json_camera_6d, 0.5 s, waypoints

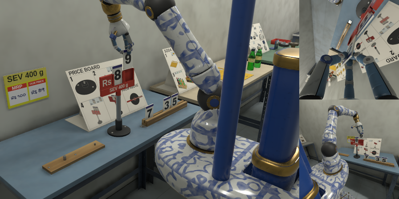R -102 -213 1312, 25 78 58, -75 -23 63, 0, tips 0 -11 146, 6 4 146, -5 4 146. Base. Camera 664, 2 -93 -37
{"arm": {"position": [-0.102, -0.213, 1.312], "rotation": [-0.618, 0.586, -0.524, -0.746, -0.225, 0.627], "gripper": 0.000, "thumb": [0.000, -0.011, 0.146], "index": [0.006, 0.004, 0.146], "middle": [-0.005, 0.004, 0.146]}, "base": [0.000, 0.000, 0.000]}

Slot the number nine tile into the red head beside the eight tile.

{"arm": {"position": [-0.101, -0.200, 1.317], "rotation": [-0.620, 0.594, -0.513, -0.742, -0.232, 0.629], "gripper": 0.000, "thumb": [0.000, 0.001, 0.140], "index": [-0.009, -0.005, 0.136], "middle": [0.010, -0.006, 0.135]}, "base": [0.000, 0.000, 0.000]}
